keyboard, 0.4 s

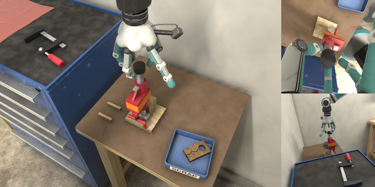R -27 459 490, 0 100 0, -90 0 -44, 48, tips 0 -32 146, 113 -37 129, 19 26 147, -18 26 147, -111 -36 131. Base. Camera 1504, -4 76 65, 100 5 0

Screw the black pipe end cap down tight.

> e3 x15 thumb 0 8 1 middle -4 -7 0 ring 4 -5 0
